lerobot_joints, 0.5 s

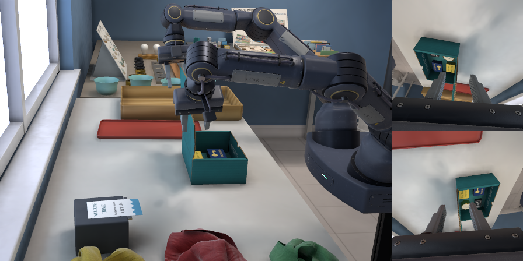R joints 9 48 25 43 -12 95 -80, 606 -183 213, -7 44 -89, -100 0 8, 44. L joints 20 51 41 45 -16 94 -79, 605 205 204, -5 -56 -82, 100 2 -8, 45. Torso joints 423. Base. Camera 792 1366 596, -15 -93 -33, -99 15 4
{"right_j1.pos": 9.2, "right_j2.pos": 48.3, "right_j3.pos": 24.8, "right_j4.pos": 42.7, "right_j5.pos": -11.5, "right_j6.pos": 94.8, "right_j7.pos": -80.3, "right_grip.pos": 40, "left_j1.pos": 20.5, "left_j2.pos": 50.6, "left_j3.pos": 40.6, "left_j4.pos": 44.6, "left_j5.pos": -15.7, "left_j6.pos": 93.5, "left_j7.pos": -79.2, "left_grip.pos": 41, "t1.pos": 423.4, "forward.pos": 0.0, "left.pos": 0.0, "turn_left.pos": 0.0}

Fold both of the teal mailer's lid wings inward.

{"right_j1.pos": 9.5, "right_j2.pos": 47.8, "right_j3.pos": 24.4, "right_j4.pos": 52.0, "right_j5.pos": -11.2, "right_j6.pos": 85.7, "right_j7.pos": -77.7, "right_grip.pos": 27, "left_j1.pos": 20.9, "left_j2.pos": 51.0, "left_j3.pos": 40.4, "left_j4.pos": 53.1, "left_j5.pos": -15.5, "left_j6.pos": 84.8, "left_j7.pos": -77.8, "left_grip.pos": 27, "t1.pos": 423.4, "forward.pos": -0.2, "left.pos": 0.1, "turn_left.pos": 0.0}
